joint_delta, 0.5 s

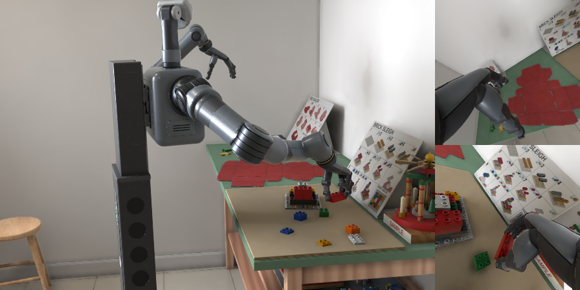R joints 21 69 -47 116 36 -48 44, 551 -240 84, 0 0 -100, 96 27 0, 57, tips 16 9 124, 27 82 125, 6 83 124, -13 41 58. L joints -28 73 70 126 93 -96 15, 363 486 447, 0 0 -100, -100 0 0, 96, tips 17 13 122, 29 -106 123, 6 -107 125, -18 -107 121. Torso joints 681. Base. Camera -284 -1769 629, 26 94 -21, 96 -27 -3

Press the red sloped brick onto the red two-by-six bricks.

R566324448565315169786485t505544489i498476496m500477494r500500500 L501501501499501499500500 T499 B500500500
